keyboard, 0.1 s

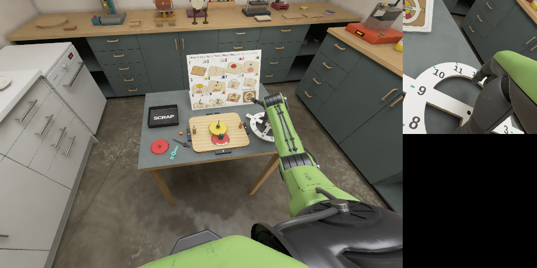R 355 617 570, 2 100 -2, 70 0 71, 63, tips 15 -5 125, 15 101 125, 6 44 74, -10 40 66. Base. Camera 669, 0 79 61, 100 0 0

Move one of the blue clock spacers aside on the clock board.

> a10 r6 s2 q1 x13 thumb 0 4 -2 index 0 -4 -3
